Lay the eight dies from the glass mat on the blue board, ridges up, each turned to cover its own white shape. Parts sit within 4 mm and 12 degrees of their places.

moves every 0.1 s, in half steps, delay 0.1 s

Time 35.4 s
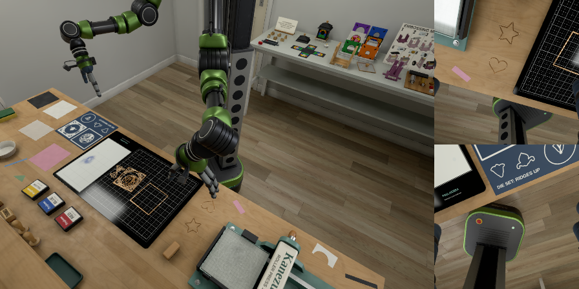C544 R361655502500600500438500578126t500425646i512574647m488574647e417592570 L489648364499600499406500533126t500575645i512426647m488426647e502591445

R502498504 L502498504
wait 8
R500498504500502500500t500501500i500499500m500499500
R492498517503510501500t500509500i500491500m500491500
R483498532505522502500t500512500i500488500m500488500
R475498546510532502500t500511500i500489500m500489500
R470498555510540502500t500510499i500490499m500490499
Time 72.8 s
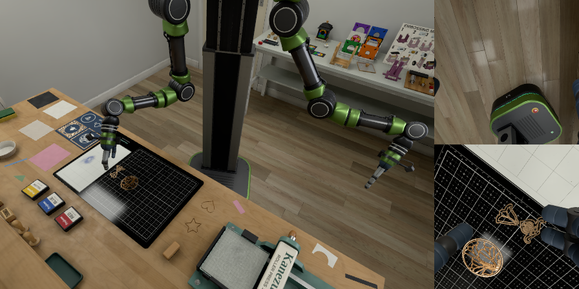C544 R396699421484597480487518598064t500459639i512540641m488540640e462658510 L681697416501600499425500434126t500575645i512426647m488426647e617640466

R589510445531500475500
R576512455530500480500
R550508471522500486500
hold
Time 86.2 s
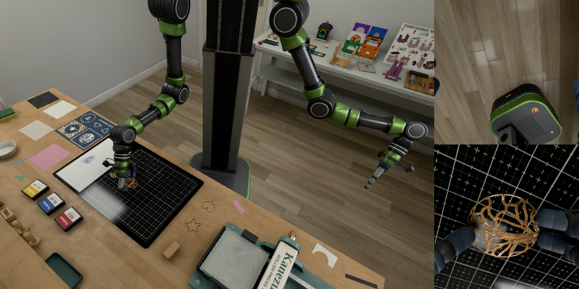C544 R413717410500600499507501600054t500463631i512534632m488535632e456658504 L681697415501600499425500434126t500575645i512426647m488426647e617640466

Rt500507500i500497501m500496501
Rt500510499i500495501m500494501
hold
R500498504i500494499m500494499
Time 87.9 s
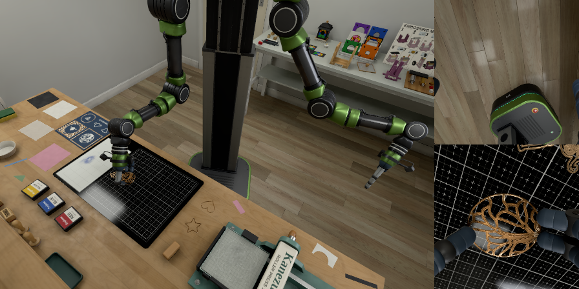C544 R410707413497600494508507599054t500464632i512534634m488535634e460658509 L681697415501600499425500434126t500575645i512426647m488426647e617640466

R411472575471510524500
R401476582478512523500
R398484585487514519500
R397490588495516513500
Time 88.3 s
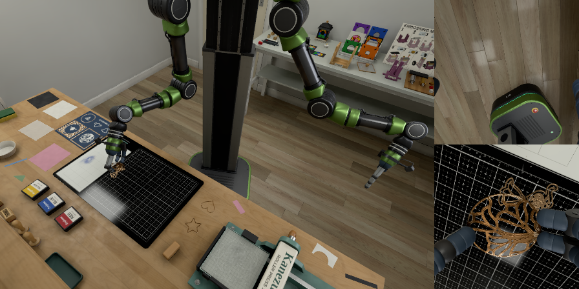C544 R394702425483596478512524596054t500464632i512534634m488535634e468657515 L681697416501600499425500434126t500575645i512426647m488426647e617640466

R400494589501516508500
R401496591503516507500
R401500593505516506500
R402504594505518506500
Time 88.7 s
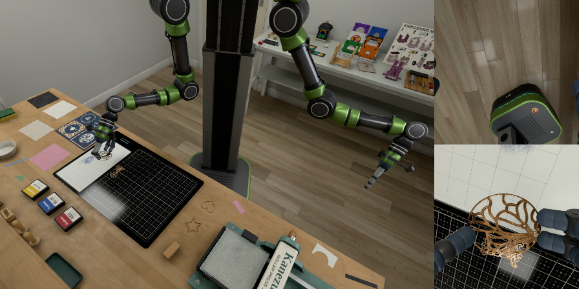C544 R379701439477595479518526595054t500464632i512534634m488535634e468657513 L681697415501600499425500434126t500575645i512426647m488426647e617640466

R405508595506518504500
R406510597508516503500
R408516598509516496500
R410522597512514488500
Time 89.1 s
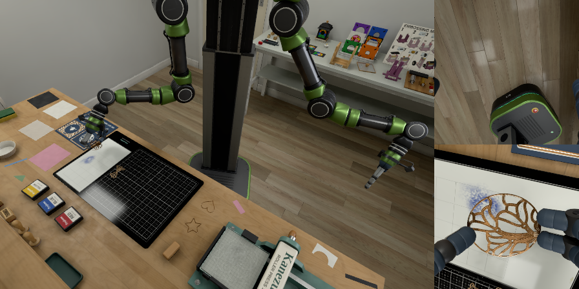C544 R362702455472595484527523593054t500464632i512534634m488535634e464658508 L681697415501600499425500434126t500575645i512426647m488426647e617640466

R413528594515514476500
R417534588516512467500
R427542577516508462500
R440546562514506463500
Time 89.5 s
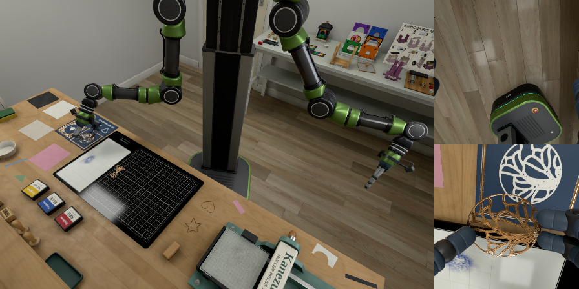C544 R348707471483598493537513592054t500464632i512534634m488535634e448658505 L681697415501600499425500434126t500575645i512426647m488426647e617640466

R463542541508504474500
R483534521505502487500
R497528508
R501520502
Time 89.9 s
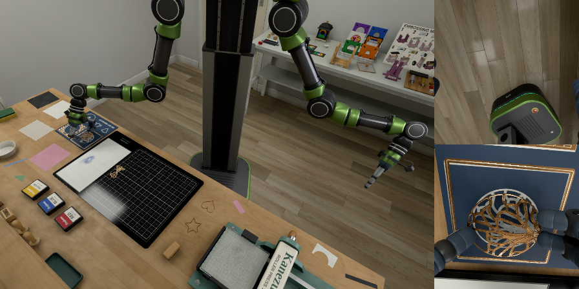C544 R340714480500600500540500591054t500464632i512534634m488535634e433655504 L681697415501600499425500434126t500575645i512426647m488426647e617640466

R500512500
R500506500
hold
hold
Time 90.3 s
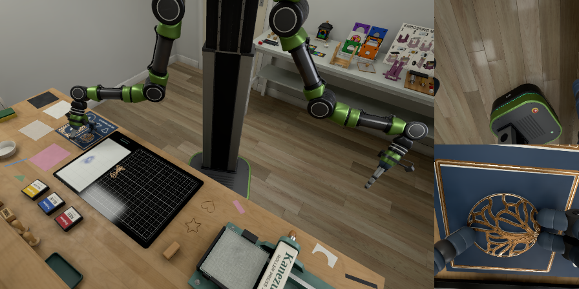C544 R340717480500600500540500592054t500464632i512534634m488535634e433655504 L681697415501600499425500434126t500575645i512426647m488426647e617640466

hold
R499496503t500507498i500495498m500494498
R499494503t500502500i500498500m500498500
Rt500499501i500501501m500501501
R499496503t500498503i500502503m500503503
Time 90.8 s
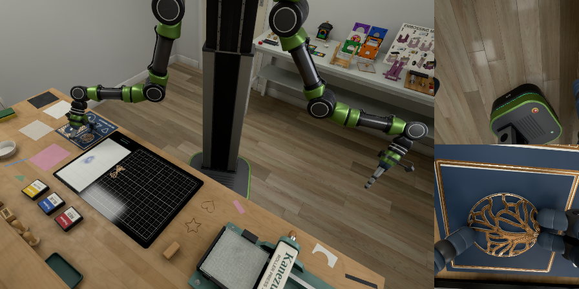C544 R340717480500600500540500592054t500464632i512534634m488535634e433655504 L681697415501600499425500434126t500575645i512426647m488426647e617640466

R501488502
R502478499498500501500t500499503m500501502
R507468492497498508500
R515462484496494515500
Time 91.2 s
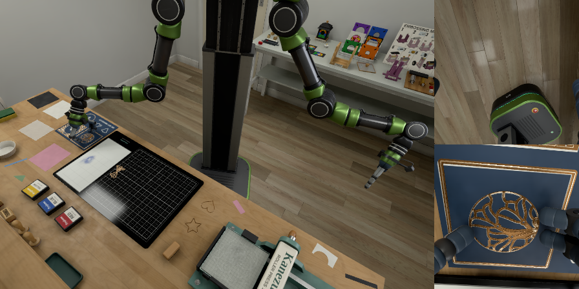C544 R340715480500600500540500592058t500462635i512536636m488538637e433655504 L681697415501600499425500434126t500575645i512426647m488426647e617640466

R529456467494488527500
R542452452491482533500
R555454438490476535500
R564458427489472534500
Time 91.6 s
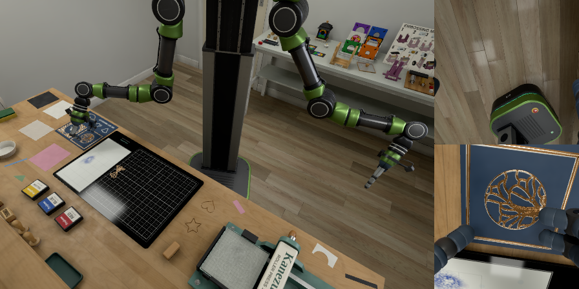C544 R344708474487599496534508594058t500462636i512536637m488537637e443657504 L681697416501600499425500434126t500575645i512426647m488426647e617640466

R572466417492466526500
R578472410495462518500
R581478407498456510500
R583484406500454504500
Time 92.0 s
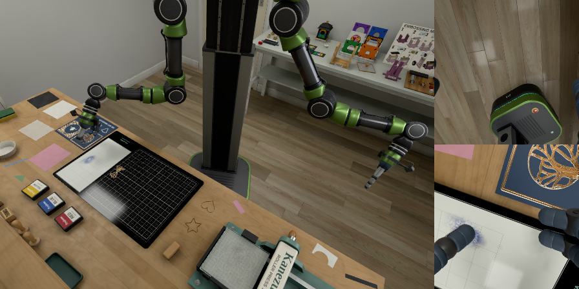C544 R358700458471595487510517598058t500462636i512536637m488537637e459658506 L681697415501600499425500434126t500575645i512426647m488426647e617640466

R584490405502454499500
R585496407505456496500
R584502409508458490500
R581506413513460485500
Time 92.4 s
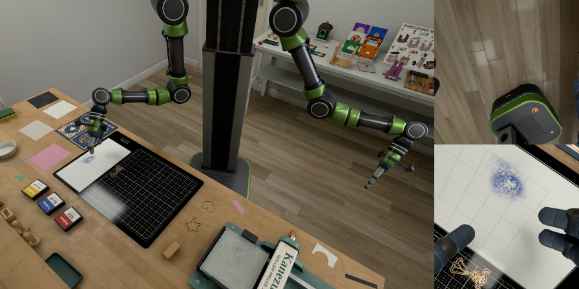C544 R373699441475595482484514598058t500462636i512536637m488537637e459658507 L681697415501600499425500434126t500575645i512426647m488426647e617640466

R578510419519466478500
R572514426523472474500
R564522434527478472500
R556526444526482475500
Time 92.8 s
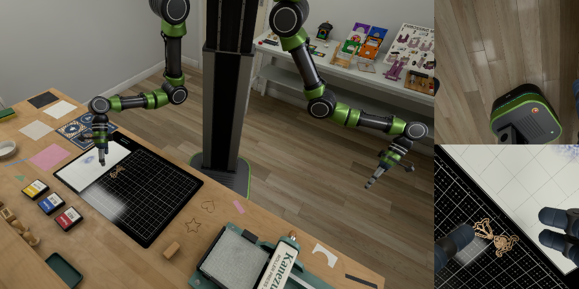C544 R385700428488599488467507594058t500462636i512536637m488537637e454658503 L681697415501600499425500434126t500575645i512426647m488426647e617640466

R536520464519488483500
hold
hold
hold
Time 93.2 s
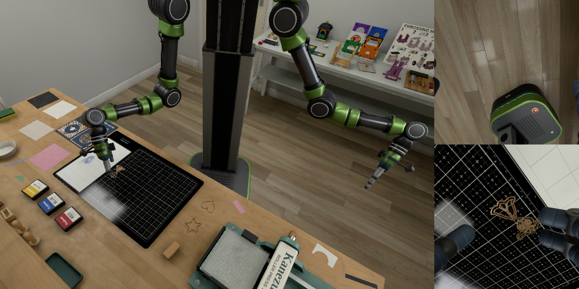C544 R393704421499600500460500592058t500462636i512536637m488537637e448657497 L681697415501600499425500434126t500575645i512426647m488426647e617640466

hold
hold
R501514502t500509493i500492494m500491494
R503528501t500512493i500488494m500488494
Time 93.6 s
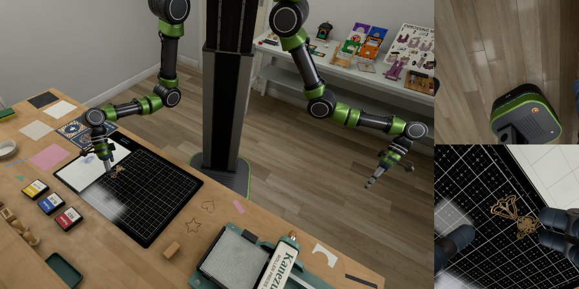C544 R393704421500600500460500592058t500462636i512536637m488537637e448657497 L681697416501600499425500434126t500575645i512426647m488426647e617640466

R505538502t500508496i500494497m500494497
R503538503t500502499i500499499m500499499
R503536503t500503499i500497499m500497499
R502534504t500507496i500494497m500494497
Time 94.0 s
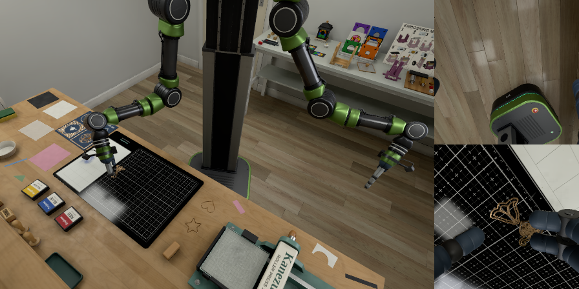C544 R394709421500600500460500592040t500472630i512528632m488528632e449657497 L681697416501600499425500434126t500575645i512426647m488426647e617640466

R501530502t500511494i500491496m500491496
R501526502t500500501i500499500m500499500
R501522502t500497502m500501501
R501520502t500495503
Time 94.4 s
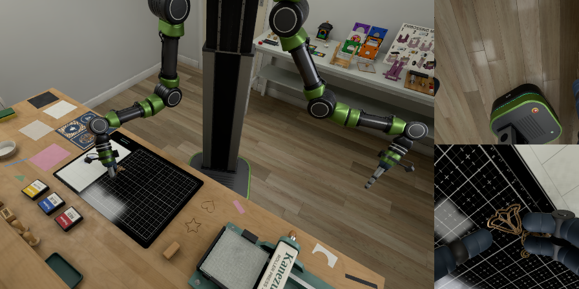C544 R394715421500600500460500592027t500478628i512522629m488522629e449657497 L681697415501600499425500434126t500575645i512426647m488426647e617640466

R507514506
R513506509
R521502512
R524500513
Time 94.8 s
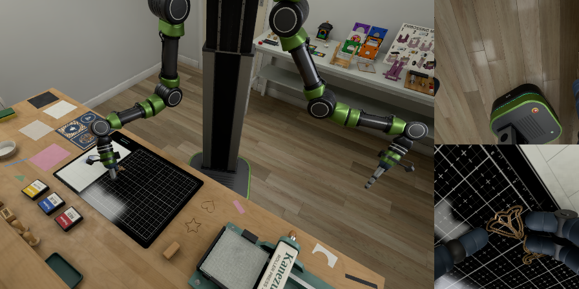C544 R396717422500600500460500592032t500475629i512524631m488524630e450657499 L681697416501600499425500434126t500575645i512426647m488426647e617640466

R516492510
R502482504
R480482494
R463492486
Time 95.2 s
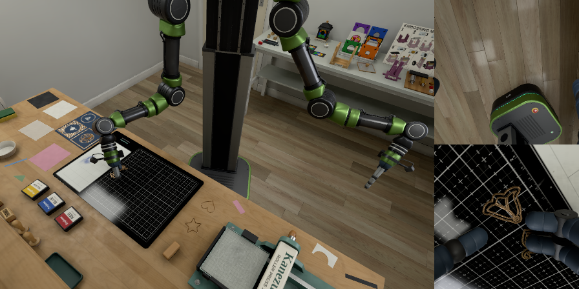C544 R398715423500600500460500592032t500475629i512524631m488524630e451658500 L681697416501600499425500434126t500575645i512426647m488426647e617640466

R466512487
R480524494
R493522499
hold
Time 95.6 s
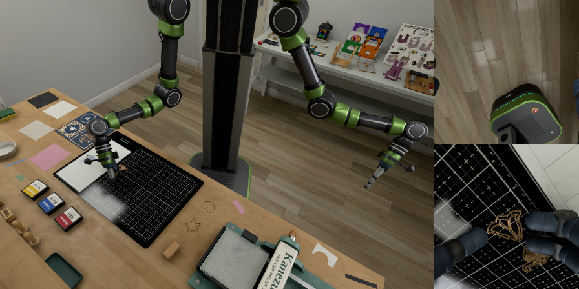C544 R393717421500600500460500592032t500475629i512524631m488524630e448657497 L681697415501600499425500434126t500575645i512426647m488426647e617640466

hold
hold
Rt500498502
hold
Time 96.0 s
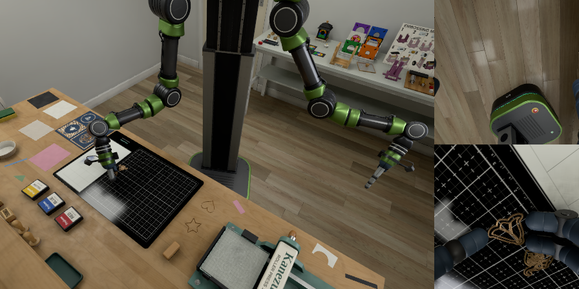C544 R393717420500600499460501592032t500476628i512524630m488524630e448657497 L682697416501600499425500434126t500575645i512426647m488426647e617640466

Rt500503501i500495500m500495500
hold
Rt500504501i500495500
Ri500495500m500495500
Rt500503501i500495500m500495500
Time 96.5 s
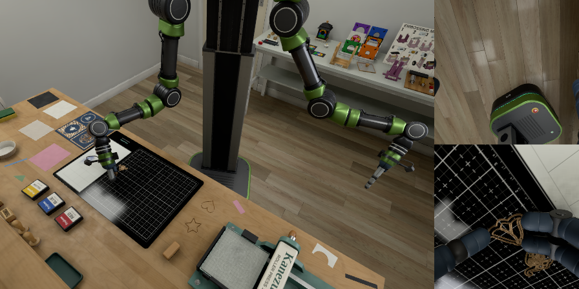C544 R393717420500600499460501591024t500478628i512520630m488519630e448657497 L682697415501600499425500434126t500575645i512426647m488426647e617640466

Rt500499501i500498500m500500501
Rt500501500i500499499m500499499
Rt500504498i500498498m500498498
Rt500506498i500496498m500496498
Ri500496498
R500500504
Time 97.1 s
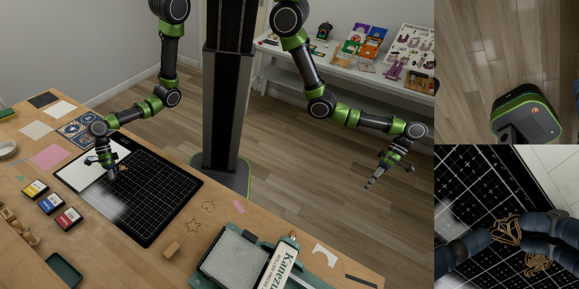C544 R393717420500600499460501592023t500478628i512518630m488518630e448657497 L681697415501600499425500434126t500575645i512426647m488426647e617640466

R500490504
R500474504
R499458503
R499458503
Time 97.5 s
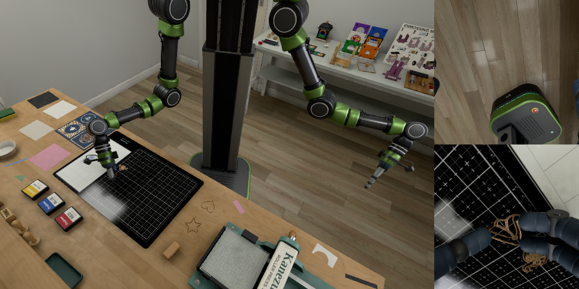C544 R393715421500600500460500592023t500478629i512518630m488518630e448657497 L681697415501600499425500434126t500575645i512426647m488426647e617640466

hold
hold
hold
hold
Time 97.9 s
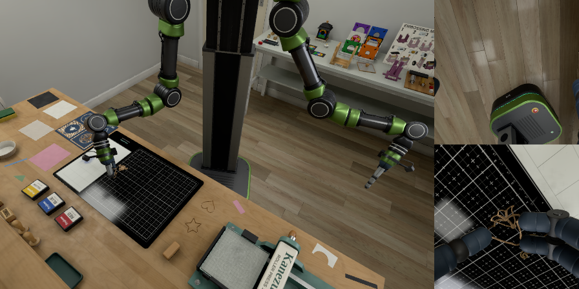C544 R393711421500600500460500592023t500478629i512518630m488518630e448657497 L681697416501600499425500434126t500575645i512426647m488426647e617640466

R491486515494500505500
R482474532485500511500
R470464560478500519500
R459464580474500525500
R449468595477500528500
